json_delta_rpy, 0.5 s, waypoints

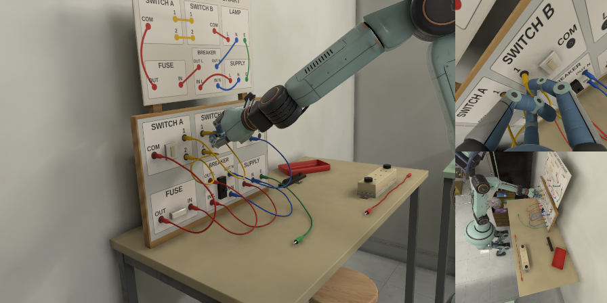R 592 108 262, 94 -9 -33, -34 -24 -91, 9, tips 0 28 100, 5 0 141, -3 3 141. Base. Camera -84 804 425, 65 -73 -21, -75 -66 -6

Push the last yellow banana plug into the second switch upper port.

{"arm": {"position": {"x": 12.1, "y": 1.4, "z": 2.4}, "rotation": {"roll": -0.2, "pitch": -0.3, "yaw": -0.1}, "grip": 0.09, "thumb": {"thumb_x": 0.0, "thumb_y": -0.4, "thumb_z": -0.4}, "index": {"index_x": -11.4, "index_y": -1.9, "index_z": -6.8}, "middle": {"middle_x": 10.2, "middle_y": -6.1, "middle_z": -7.6}}, "base": {"forward": -0.4, "left": 0.0, "turn_left": 0.0}}
